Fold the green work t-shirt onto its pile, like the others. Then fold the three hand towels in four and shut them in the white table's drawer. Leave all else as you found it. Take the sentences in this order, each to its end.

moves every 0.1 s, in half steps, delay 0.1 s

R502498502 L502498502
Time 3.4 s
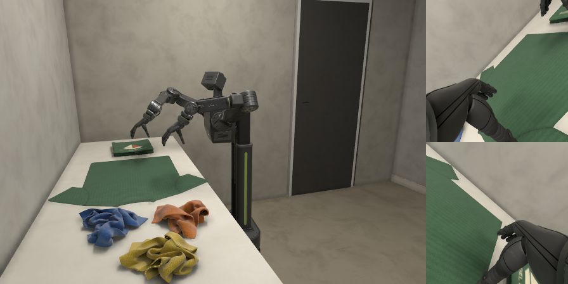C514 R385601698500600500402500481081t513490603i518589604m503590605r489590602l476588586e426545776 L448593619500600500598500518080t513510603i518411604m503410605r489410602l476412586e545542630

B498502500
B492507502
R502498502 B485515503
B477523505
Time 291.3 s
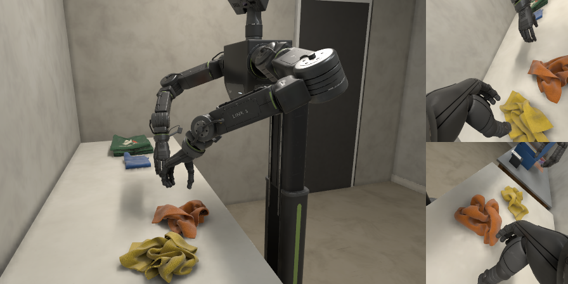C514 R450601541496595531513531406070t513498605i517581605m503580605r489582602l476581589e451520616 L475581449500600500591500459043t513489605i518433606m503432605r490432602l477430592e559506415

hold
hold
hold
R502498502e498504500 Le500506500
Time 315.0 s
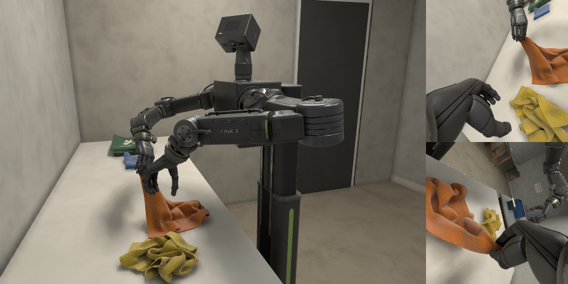C514 R432594513468590471567500426000t514538602i514552605m503549604r489546602l477547592e441547614 L466581437500600500592500460043t513489605i518433606m503432605r490432602l477430592e557529405

R495408529477484519500e522470549
R493408528477484519500
R491406528475484517500
R489408529475484517500l500499500
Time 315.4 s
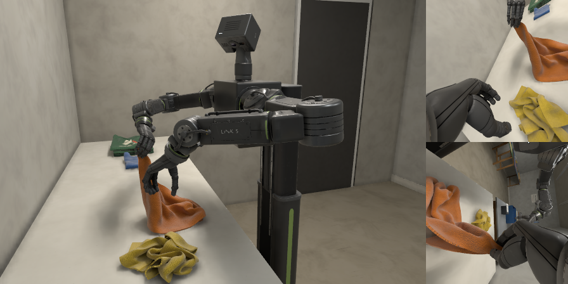C514 R430577518461580455574499433000t514538602i514552605m503549605r489546602l477547592e445542622 L465581438500600500592500460043t513489605i518433606m503432605r490432602l477430592e557529405

R487408527475484517500
R485408525477484517500
R483408526477484519500
R482408524475484519500e514484518
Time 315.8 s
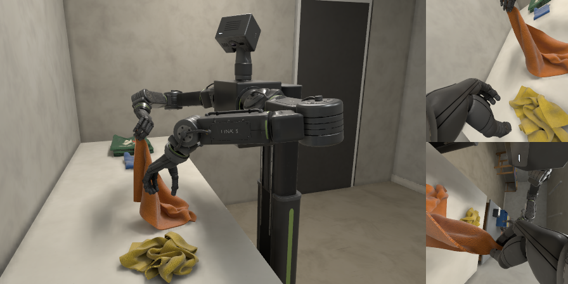C514 R428561522458569441581498441000t514538601i514553605m503549605r489546602l477547592e449540628 L465581438500600500592500460043t513489605i518433606m503432605r490432602l477430592e557529405

R482412524475484517500
R483420519478484514500
R483430518482488514500i502477490
R487446515486490511500
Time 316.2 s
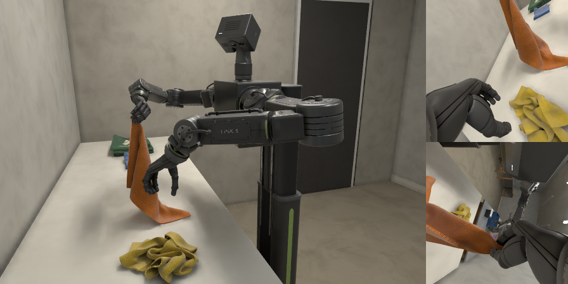C514 R424546525458557429586499449000t514539601i514553605m503550605r489546602l477547592e451538631 L466581438500600500592500460043t513489605i518433606m503432605r490432602l477430592e557529405

R490460510487494509500
R497476507493496505500m501488495
R501488504496498503500t502530480
hold
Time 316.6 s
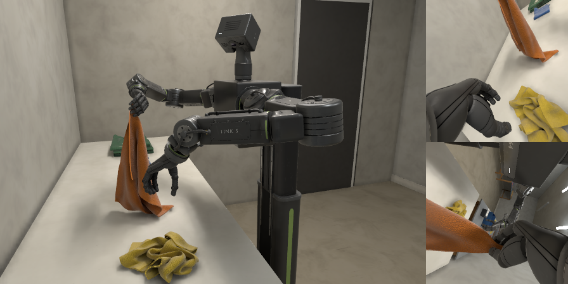C514 R423540526458550424588500452000t517538601i519552605m503550605r489546602l477547592e451537632 L465581438500600500592500460043t513489605i518433606m503432605r490432602l477430592e557529405

hold
hold
Rm501487494r500498500l500499500
hold
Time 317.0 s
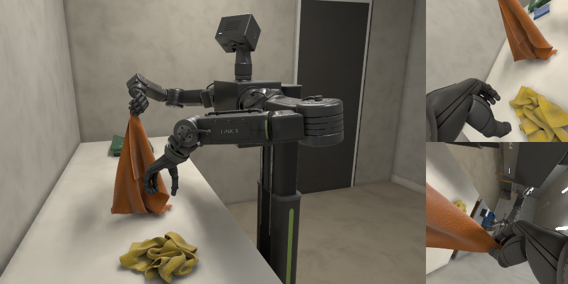C514 R423539526458550424588500452000t517539602i520553606m503550606r489546602l477547592e451537632 L465581438500600500592500460043t513489605i518433606m503432605r490432602l477430592e557529405

hold
R502494502i497476489 L502494502
R502484502e500484498 L502484502e498486500
R502468502e500466498 L502468502e498470500
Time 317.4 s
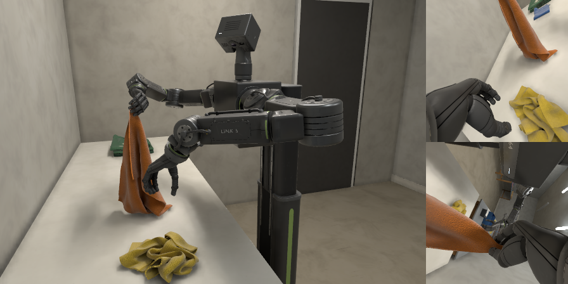C514 R423539526458550424588500452000t517539602i518553606m502549606r489544602l477546592e451537632 L465581438500600500592500460043t513489605i518433606m503432605r490432602l477430592e557529405

R502452502e500452498 L502452502e498454498
R502438502e498442498 L502438502e498446500
R502430502e497440496 L502430502e498442500
R502430502e497440496 L502430502e498442500
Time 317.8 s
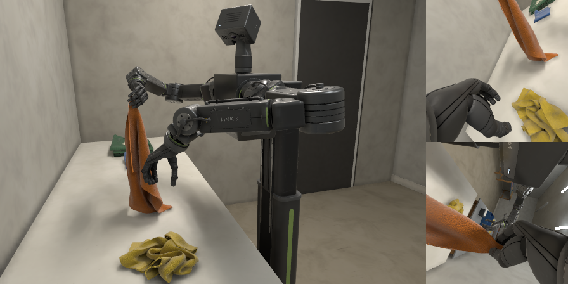C514 R423531526458550424588500452000t516539602i517553606m502549605r489544602l477546592e451531632 L466572438500600500592500460043t513489605i518433606m503432605r490432602l477430592e557523405

R502436502e498442498 L502436502e498442500
R502442502e500444500 L502442502e498444498
R502444502e500444500 L502444502e498444498
R502442502e500442500 L502442502e498444498
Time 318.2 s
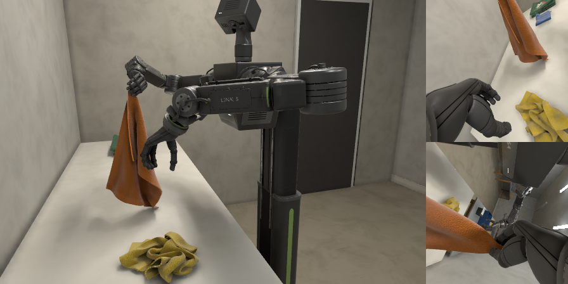C514 R423521526458550424588500452000t516539602i517553606m502549605r489544602l477546592e451521632 L466562438500600500592500460043t513489605i518433606m503432605r490432602l477430592e557513405

R502442502e500442500 L502442502e498444498
R502440502e500442498 L502440502e498442498
R502440502e500442500 L502442502e498442498
R502446502e500444500 L502448502e496442499
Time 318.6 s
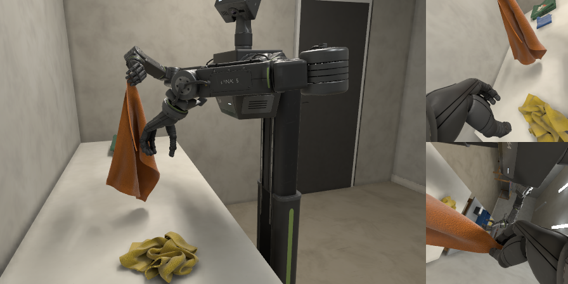C514 R423512526458550424588500452000t516539602i517553606m502549605r489544602l477546592e451511632 L466553438500600500592500460043t513489605i518433606m503432605r490432602l477430592e557503406

R502460502e502452502 L500458500e496450499
R502476502e503472504
Re500486500 L502488502
hold
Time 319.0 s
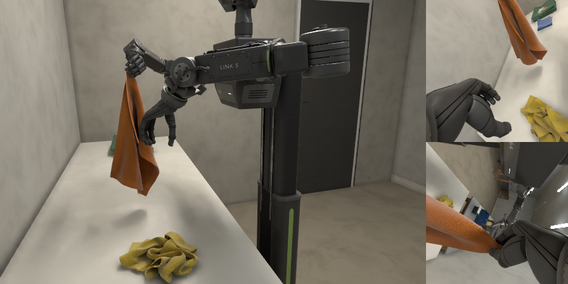C514 R423505526458550424588500452000t516539602i517553606m502549605r489544602l477546592e451503632 L465546437500600500592500460043t513489605i518433606m503432605r490432602l477430592e557494405

hold
hold
L502498502
hold
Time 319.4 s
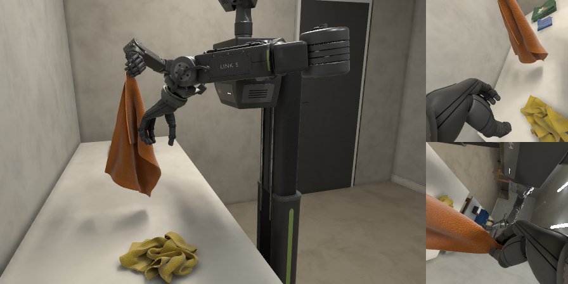C514 R423505526458550424588500452000t516539602i517553606m502549605r489544602l477546592e451502632 L465546438500600500592500460043t513489605i518433606m503432605r490432602l477430592e557494405

hold
hold
hold
hold
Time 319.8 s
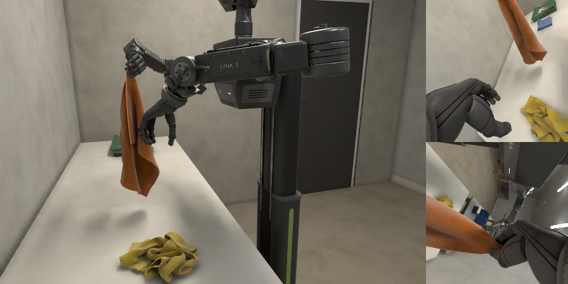C514 R423505526458550424588500452000t516539602i517553606m502549605r489544602l477546592e451502632 L465546438500600500592500460043t513489605i518433606m503432605r490432602l477430592e557494405

B499496500
B497488500
B494478500
B491469500
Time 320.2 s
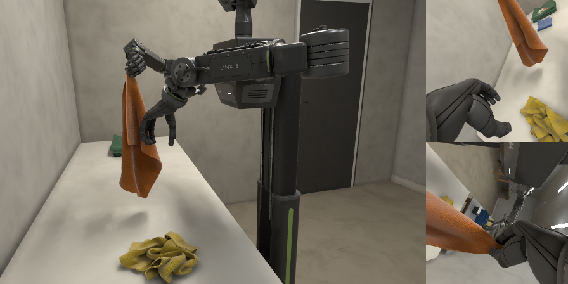C514 R423505527458550424588501452000t516539602i517553606m502549605r489544602l477546592e451502634 L465546439500600500592500460043t513489605i518433606m503432605r490432602l477430592e557494408

B488461500
B487453500
B485447499
B484442499
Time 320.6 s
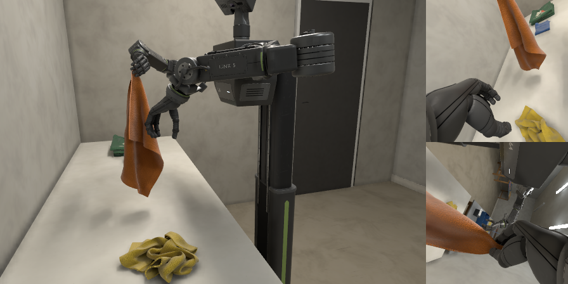C514 R423504548458550424588500452000t516539602i517553606m502549605r489544602l477546592e452502651 L465546459500600500592500460043t513489605i518433606m503432605r490432602l477430592e557494424

B482438500
B482435500
B481434500
B481434499
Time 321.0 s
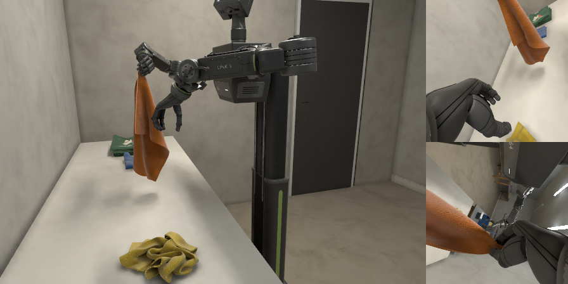C514 R422505575458550424588500452000t516539602i517553606m502549605r489544602l477546592e451502678 L465546487500600500592500460043t513489605i518433606m503432605r490432602l477430592e556494451

B482436500
B483439500
B484443500
B485448499
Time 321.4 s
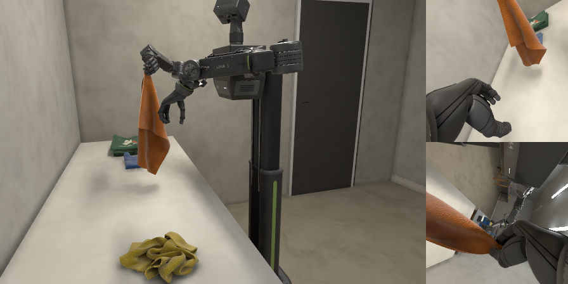C514 R422505604458550424588500452000t516539602i517553606m502549605r489544602l477546592e450502706 L464546516500600500592500460043t513489605i518433606m503432605r490432602l477430592e556494480

B487455500
B489463500
B492471500
B494480500
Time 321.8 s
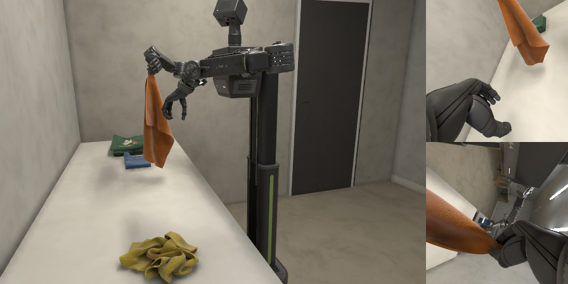C514 R421505622458550424588500452000t516539602i517553606m502549605r489544602l477546592e450502727 L464546534500600500592500460043t513489605i518433606m503432605r490432602l477430592e555494500

B497489500
hold
hold
hold
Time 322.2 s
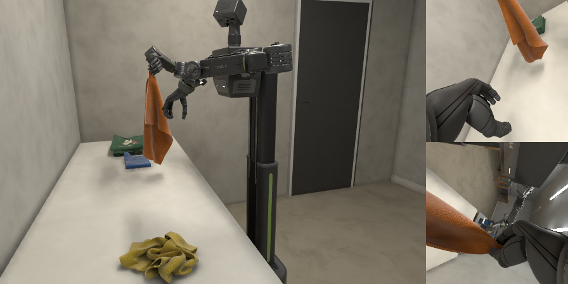C514 R421505628458550424588500452000t516539602i517553606m502549605r489544602l477546592e450502733 L464546539500600500592500460043t513489605i518433606m503432605r490432602l477430592e555494506

hold
hold
hold
hold
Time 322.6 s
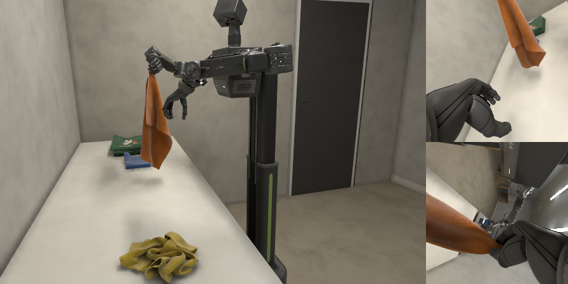C514 R421505627458550424588500452000t516539602i517553606m502549605r489544602l477546592e450502733 L464546538500600500591500460043t513489605i518433606m503432605r490432602l477430592e555494506

hold
hold
hold
hold
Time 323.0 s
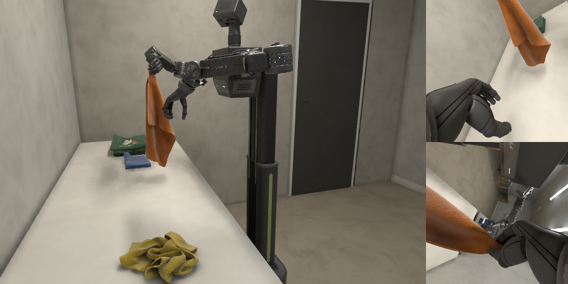C514 R421505627458550424588500452000t516539602i517553606m502549605r489544602l477546592e450502733 L464546539500600500591500460043t513489605i518433606m503432605r490432602l477430592e555494506

hold
hold
hold
hold
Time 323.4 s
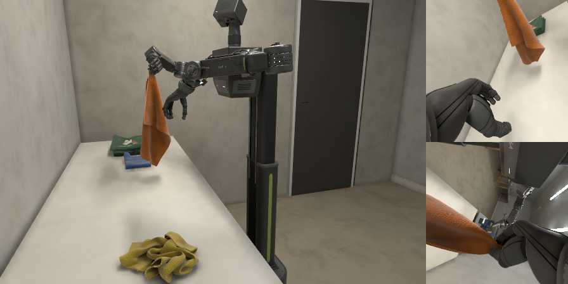C514 R421505627458550424588500452000t516539602i517553606m502549605r489544602l477546592e450502733 L464546539500600500591500460043t513489605i518433606m503432605r490432602l477430592e555494506

hold
hold
hold
hold
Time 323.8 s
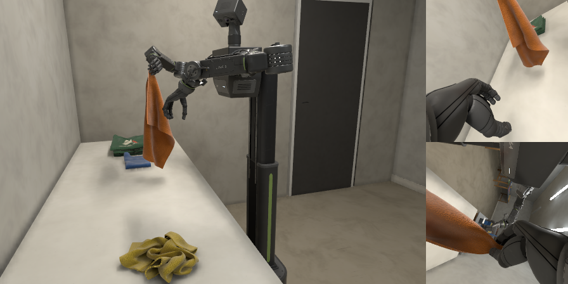C514 R421505627458550424588500452000t516539602i517553606m502549605r489544602l477546592e450502733 L464546539500600500591500460043t513489605i518433606m503432605r490432602l477430592e555494506

hold
hold
hold
hold
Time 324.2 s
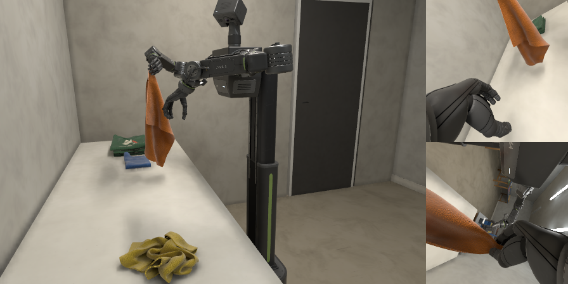C514 R421505627458550424588500452000t516539602i517553606m502549605r489544602l477546592e450502733 L464546539500600500591500460043t513489605i518433606m503432605r490432602l477430592e555494506

hold
hold
hold
hold
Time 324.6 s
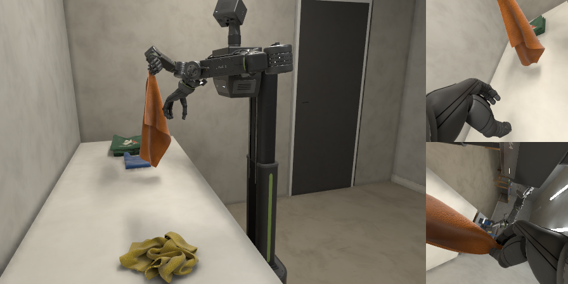C514 R421505627458550424588500452000t516539602i517553606m502549605r489544602l477546592e450502733 L464546539500600500591500460043t513489605i518433606m503432605r490432602l477430592e555494506

hold
hold
hold
hold
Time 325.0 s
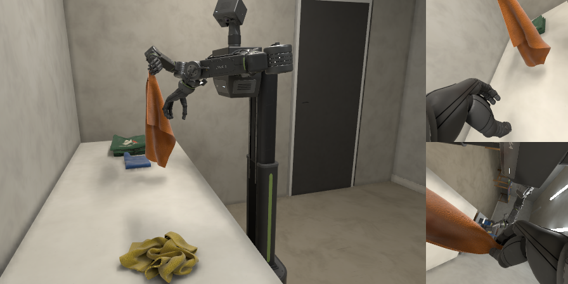C514 R421505627458550424588500452000t516539602i517553606m502549605r489544602l477546592e450502733 L464546539500600500591500460043t513489605i518433606m503432605r490432602l477430592e555494506

hold
hold
hold
hold
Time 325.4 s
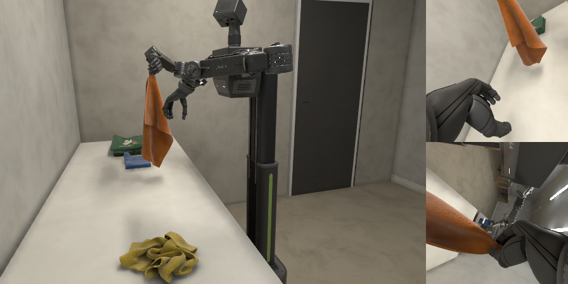C514 R421505627458550424588500452000t516539602i517553606m502549605r489544602l477546592e450502733 L464546539500600500591500460043t513489605i518433606m503432605r490432602l477430592e555494506

hold
hold
hold
hold
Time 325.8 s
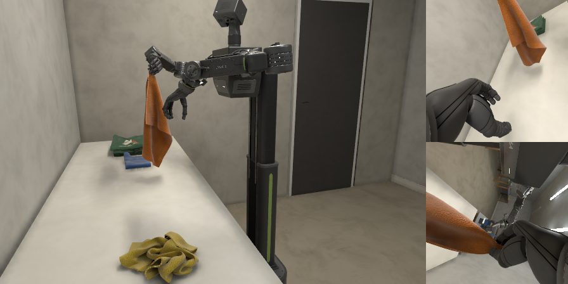C514 R421505627458550424588500452000t516539602i517553606m502549605r489544602l477546592e450502733 L464546539500600500591500460043t513489605i518433606m503432605r490432602l477430592e555494506

hold
hold
hold
hold
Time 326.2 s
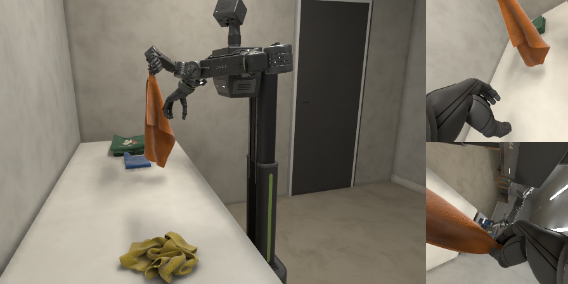C514 R421505627458550424588500452000t516539602i517553606m502549605r489544602l477546592e450502733 L464546539500600500591500460043t513489605i518433606m503432605r490432602l477430592e555494506

hold
hold
hold
hold
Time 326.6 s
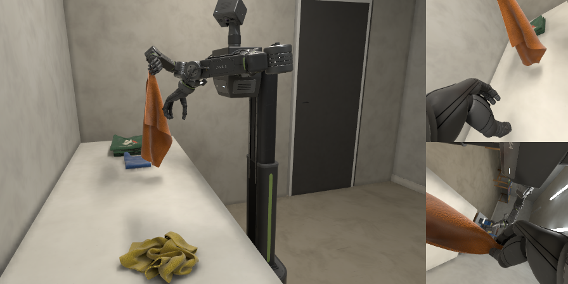C514 R421505627458550424588500452000t516539602i517553606m502549605r489544602l477546592e450502733 L464546539500600500591500460043t513489605i518433606m503432605r490432602l477430592e555494506

hold
hold
hold
hold
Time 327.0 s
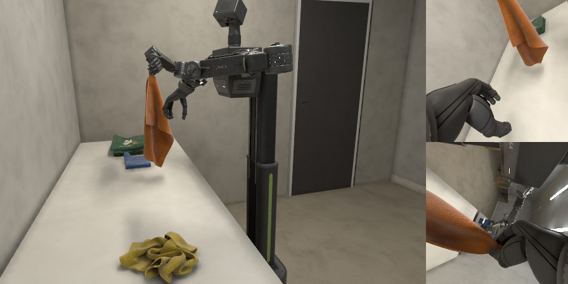C514 R421505627458550424588500452000t516539602i517553606m502549605r489544602l477546592e450502733 L464546539500600500591500460043t513489605i518433606m503432605r490432602l477430592e555494506

hold
hold
hold
hold
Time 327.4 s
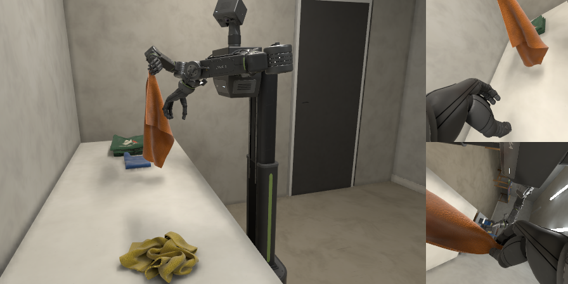C514 R421505627458550424588500452000t516539602i517553606m502549605r489544602l477546592e450502733 L464546539500600500591500460043t513489605i518433606m503432605r490432602l477430592e555494506

hold
hold
hold
hold
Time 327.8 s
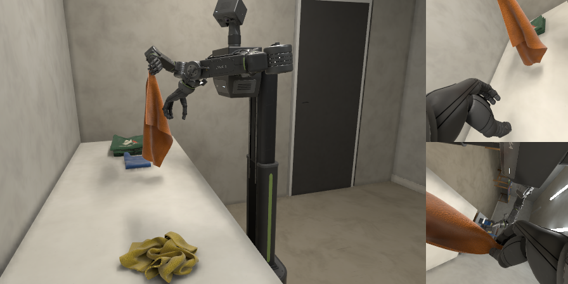C514 R421505627458550424588500452000t516539602i517553606m502549605r489544602l477546592e450502733 L464546539500600500591500460043t513489605i518433606m503432605r490432602l477430592e555494506

hold
hold
hold
hold
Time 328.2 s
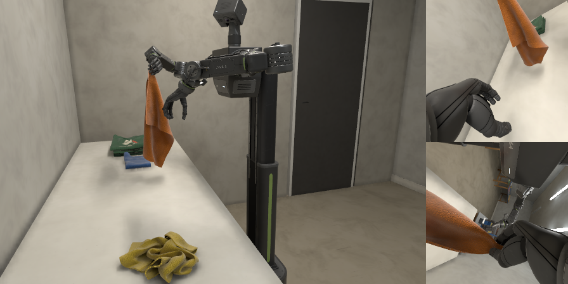C514 R421505627458550424588500452000t516539602i517553606m502549605r489544602l477546592e450502733 L464546539500600500591500460043t513489605i518433606m503432605r490432602l477430592e555494506

hold
hold
hold
hold
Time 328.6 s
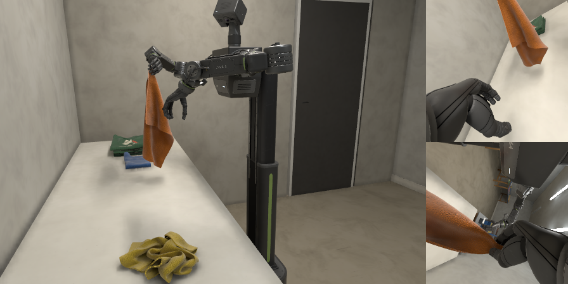C514 R421505627458550424588500452000t516539602i517553606m502549605r489544602l477546592e450502733 L464546539500600500591500460043t513489605i518433606m503432605r490432602l477430592e555494506

hold
hold
hold
hold
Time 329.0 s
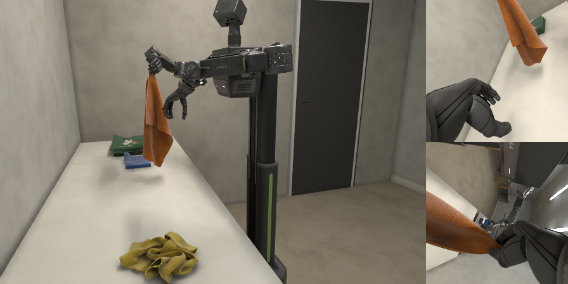C514 R421505627458550424588500452000t516539602i517553606m502549605r489544602l477546592e450502733 L464546539500600500591500460043t513489605i518433606m503432605r490432602l477430592e555494506

hold
hold
hold
hold
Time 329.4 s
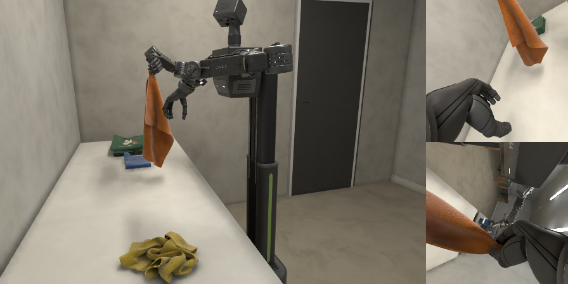C514 R421505627458550424588500452000t516539602i517553606m502549605r489544602l477546592e450502733 L464546539500600500591500460043t513489605i518433606m503432605r490432602l477430592e555494506

hold
R502500502500504498500 L502500502502500500500
R502500502501508496500 L502502502504498499500
R502500500502514491500 L503504504506496499500
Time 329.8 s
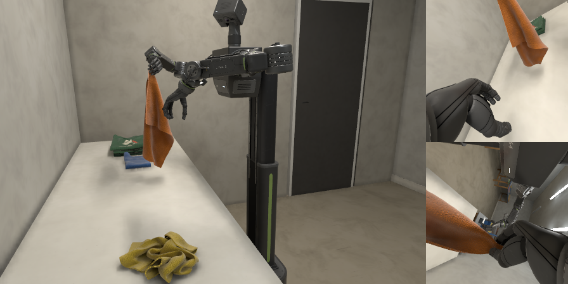C514 R421505627458550425587500451000t516539602i517553606m502549605r489544602l477546592e450502733 L464546539500600501592500460043t513489605i518433606m503432605r490432602l477430592e555494506

R502502500502518487500 L503508504508494498500t500501500i500499500r500499500l500499500
R502502498503524483500 L501510504510492498500
R500504498502530481500 L501512506513492495500
R500502498504534481500 L501514506515492495500
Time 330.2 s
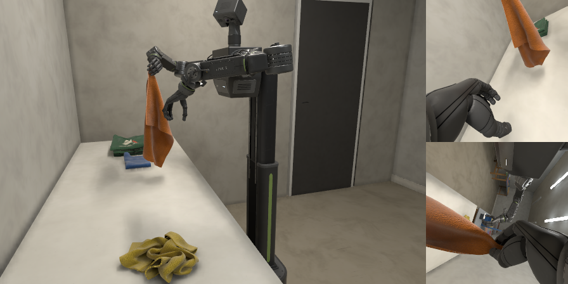C514 R421505627454555430581494442000t516539602i517553606m502549605r489544602l477546592e451501734 L464547539501600505593501463044t513489605i518432606m503432605r490432602l477430592e555494506

R500504498504534479500 L502516508515490495500m500499500
R500502498504534479500 L502516508516490497500
R499504496504534477500t503531479 L502516510516490497500t500501500i500499500r500499500
R497504496504536479500 L500518510516490497500
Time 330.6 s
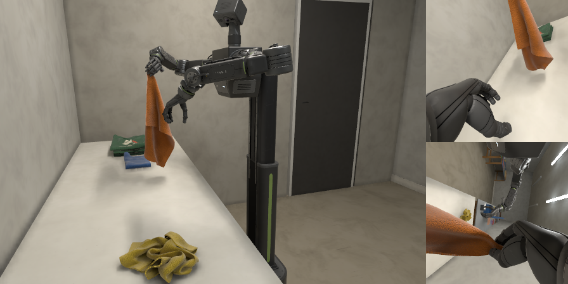C514 R420506626448562442567487427000t516538602i517553605m502549605r489544602l477546592e452499735 L464550541504599514595501468045t513489605i518432606m503431605r490431602l477430592e555495506

R497502496504536479500 L500518510515490495500l500499500
R495502497504536477500 L500520510515490495500
R497502496504534477500e495478495 L500520512513490495500m500499500
R495502497504534477500 L500520512514490497500
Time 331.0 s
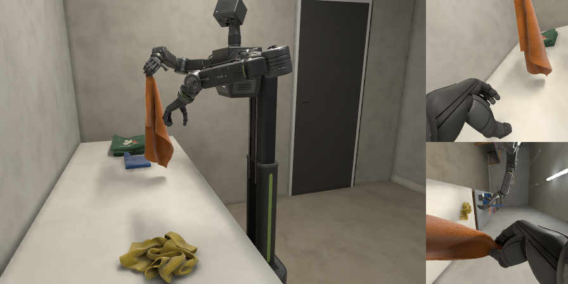C514 R419508626446571454548481415000t515538602i517553605m502549605r489544602l477546592e451496734 L464553542505597524596501474046t512490605i518431606m503431605r490431602l477429592e554496506

R495502497504536479500 L500518512516490497500t500501500
R495500497504536479500 L500520512515490495500
R495500497504536479500 L501520514515490495500i500499500r500499500
R495498495504536477500t504532478i500476489 L501522514515490495500
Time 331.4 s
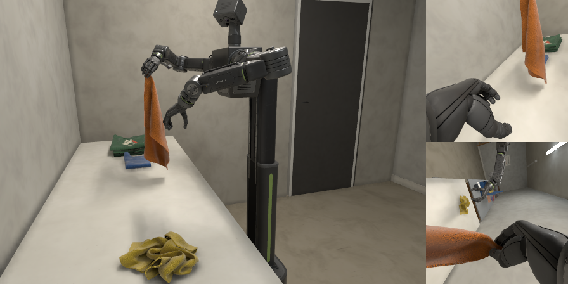C514 R418508626447577465531479407001t515538602i517553605m502549605r489544602l477546592e450493733 L463556544506595531598501479047t512491605i518431606m503431605r490431602l477428592e553497506

R493498497504536477500 L499522515516490497500l500499500
R493498497500534480500 L499522515516490497500
R493498497495534483500 L501522516518488499500t500501500m500499500
R496498499489536486500 L501524516518486501500
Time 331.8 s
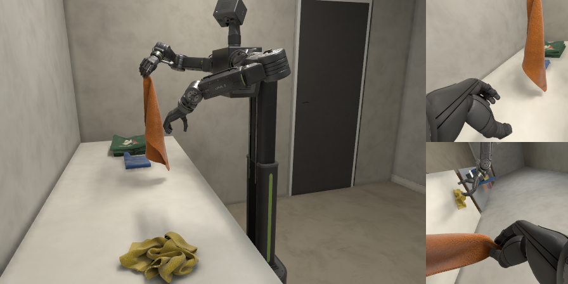C514 R417508625452585478506478403001t515537602i517552605m502549605r489544602l477546592e447491729 L463561547506591541599500485048t512491605i518430606m503431605r490430602l477428592e552499506

R496498499484536491500 L501524518521484502500i500499500r500499500
R494498499480536492500 L501526518521482502500
R492498500478536494500 L502526520521482502500
R491498498478536494500 L500528522521482502500
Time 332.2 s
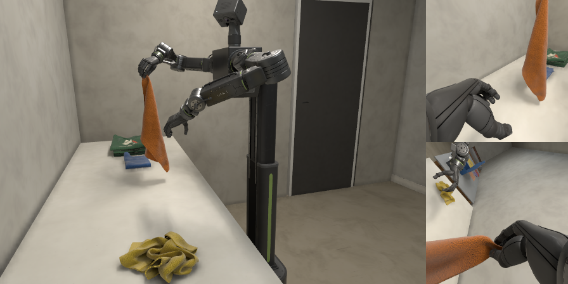C514 R415509624453586480485470406001t514537603i517552605m502549605r489545602l477546592e446492728 L463565550501585552600502494049t512492605i518430606m503430605r490429602l477427592e552500506

R491498498480536494500 L500528522521482502500t500501500m500499500l500499500
R491498498480536494500 L501530524521482502500
R491498498480536494500e489506486 L501530524521482502500i500499500r500499500
R492500500478536494500 L501530526521484502500
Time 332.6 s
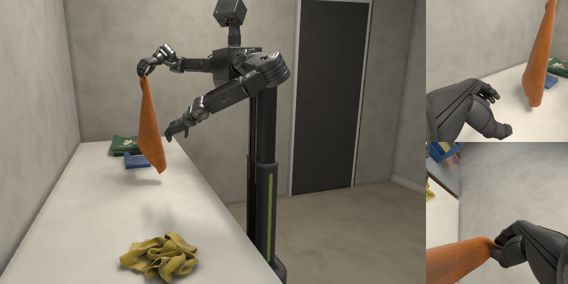C514 R413508624452586480465460415001t513537603i517552605m502550606r489545603l477546592e445494727 L462570554495578562600503505050t512492605i518430606m503429605r490429602l477426592e551503506

R492498500478536494500 L499530527523484502500
R492498500478536492500 L499530527523484502500
R492498500480536492500 L499530527521482502500t500501500m500499500
R492498500480536494500 L499532527521482502500
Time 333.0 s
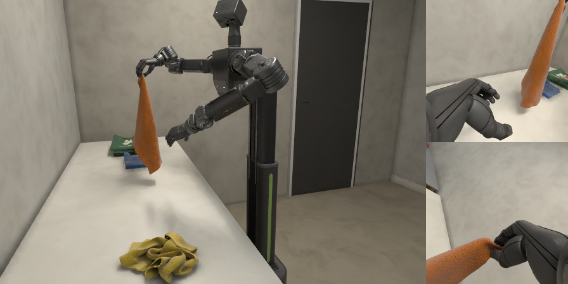C514 R412508623452585479447453430001t513537603i517552605m502550606r489546603l477546592e443495724 L461574558488570571599503515051t512492605i518429606m503429605r490428602l477426592e549507506

R494500499480536494500 L499532529521482502500i500499500r500499500l500499500
R494498499480536494500e482500469 L501532528521482502500e511546514
R498498498481536496500e484478469 L501530528521482502500e526574528
R499500496486536501500e487414466 L499532529522480506500e539590541
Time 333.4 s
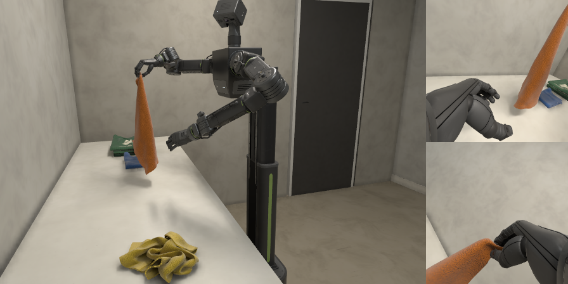C514 R410508623451585480433449446001t512537603i517552605m502550606r489546603l477546592e441497720 L461579563481562576597501523052t512493605i518428606m503428605r490428602l477426592e550516508

R503502493491536504500e499340451 L501534528524478510500e556608560
R501500496493538507500e522276426 L501532526525476514500e563612575
R496498503496540511500e549258397 L503532526523474514500e564612591
R492496512496544511500e573276370 L501532528523474516500e559610607
